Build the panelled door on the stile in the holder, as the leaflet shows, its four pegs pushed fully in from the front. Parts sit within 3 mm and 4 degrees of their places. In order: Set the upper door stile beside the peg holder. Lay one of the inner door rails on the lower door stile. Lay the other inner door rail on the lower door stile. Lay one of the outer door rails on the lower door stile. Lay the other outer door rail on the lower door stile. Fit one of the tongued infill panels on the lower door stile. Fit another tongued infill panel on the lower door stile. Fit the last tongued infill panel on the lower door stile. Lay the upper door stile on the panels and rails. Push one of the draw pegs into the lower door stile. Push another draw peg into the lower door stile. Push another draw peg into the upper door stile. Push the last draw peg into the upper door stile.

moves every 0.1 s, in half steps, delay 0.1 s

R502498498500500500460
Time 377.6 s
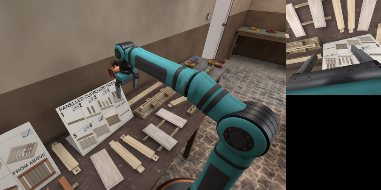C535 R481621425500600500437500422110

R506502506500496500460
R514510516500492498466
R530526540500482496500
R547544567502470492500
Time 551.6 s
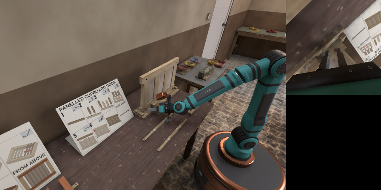C535 R518681461418541539444450435023

R618478527470554498500
R614482529460564494500
R618484531454570489500
R626484532446570485500
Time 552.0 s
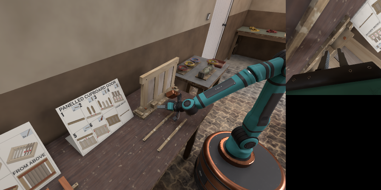C535 R538677465431549553429441461027

R636484530440572481500
R640482528432570481500
R640484524426566479500
R634484520422562481500
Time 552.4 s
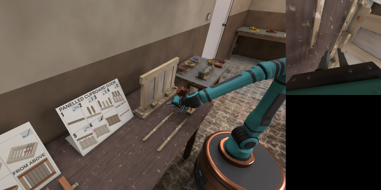C535 R555675469452567557419441501027

R622484513418558483500
R608486509414554487500
R594486503412550491500
R582486501410546497500
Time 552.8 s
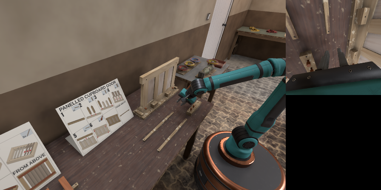C535 R576673472476592531424462553027

R570486497412542503500
R568484501422536505500
R580486509442528505500
R592494517462518504500
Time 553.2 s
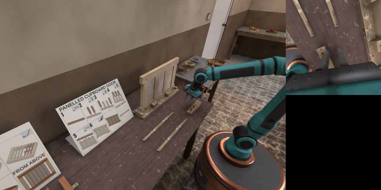C535 R586672472479598498437488577027

R596510519
R580522517
R552532511
R526528504
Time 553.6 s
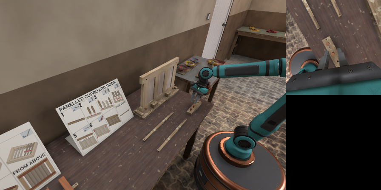C535 R600673475476596483443500582027

R510520500
hold
hold
hold
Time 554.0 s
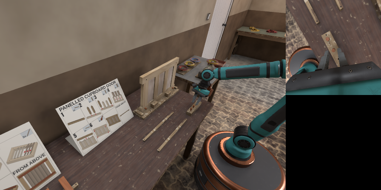C535 R603677475476596483443500582027

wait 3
R500500498
hold
hold
R500498500
hold
